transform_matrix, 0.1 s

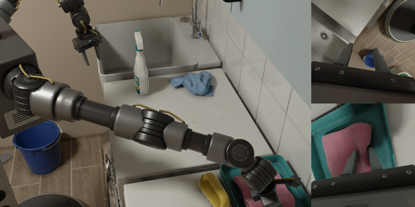R 555 -810 38, 46 0 -89, -43 -88 -22, 27. L 440 105 151, 14 0 -99, -99 0 -14, 48. Base. Camera -149 -1231 995, 45 66 -61, 82 -58 -3
right matrix: 0.776 -0.428 0.464 0.555 -0.483 -0.876 -0.001 -0.810 0.407 -0.223 -0.886 0.038; gripper: 0.027
left matrix: -0.005 -0.991 0.135 0.440 -1.000 0.005 -0.004 0.105 0.004 -0.135 -0.991 0.151; gripper: 0.048
base: 0.000 0.000 0.000

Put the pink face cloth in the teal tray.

right matrix: 0.773 -0.427 0.469 0.553 -0.485 -0.874 0.005 -0.814 0.408 -0.231 -0.883 0.041; gripper: 0.040
